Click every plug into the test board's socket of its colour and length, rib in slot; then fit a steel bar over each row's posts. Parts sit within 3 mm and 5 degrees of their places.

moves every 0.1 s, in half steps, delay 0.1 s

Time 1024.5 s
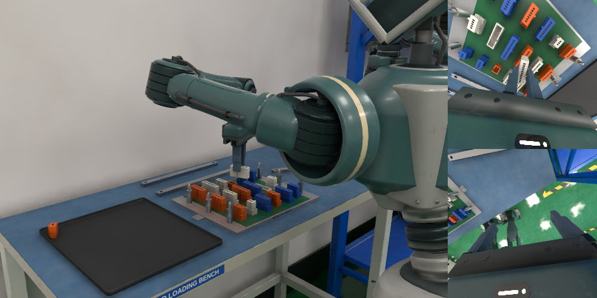C517 R617557564500600500591500541110e680532539 L510599527499600499452499412017e470531462

L572514559502550499500
L545524538502532499500
L522532520502514499500
L505530508502504499500
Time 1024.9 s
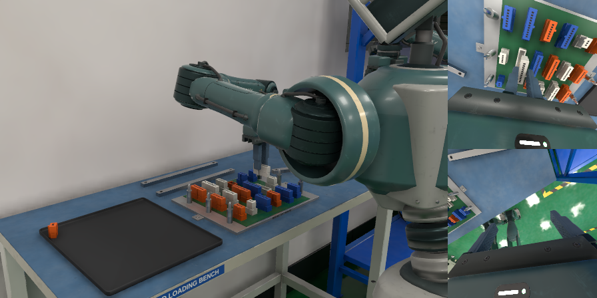C517 R617557564500600500591500541110e680532539 L524603538500600500427500432017e482535477

L501524502500502500500
L499512498
hold
L498500501
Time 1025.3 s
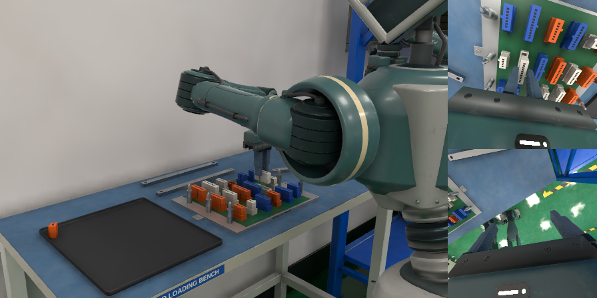C517 R617557564500600500591500541110e680532539 L524607539500600500426500433017e483538478

hold
L500502500
L500506500
L500512500
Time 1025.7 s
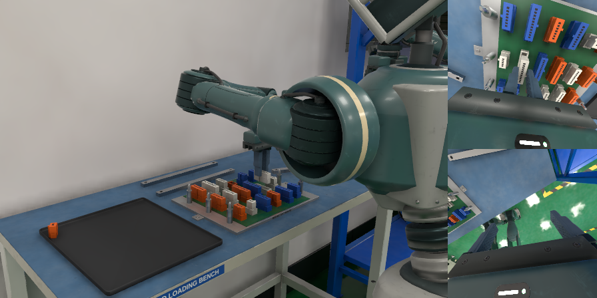C517 R617557564500600500591500541110e680532539 L524608539500600500426500433017e483538478

L500516500
L500516500
L500516500
L500516500
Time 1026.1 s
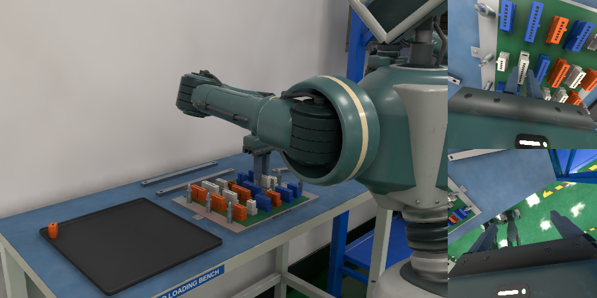C517 R617557564500600500591500541110e680532539 L524611539500600500426500433017e483540479

L500518500
L499522503
L499526503
L499526503
